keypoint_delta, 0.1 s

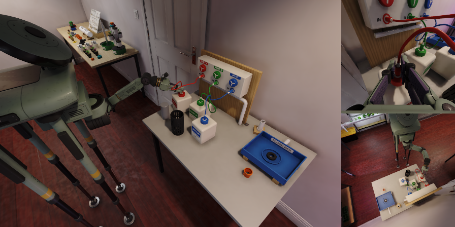R 25 676 994, 94 35 -5, -5 -1 -100, 13. Base. Camera 864, -4 67 74, 100 7 0

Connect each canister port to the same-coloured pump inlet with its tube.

R503510501497506486499506512 B500500500
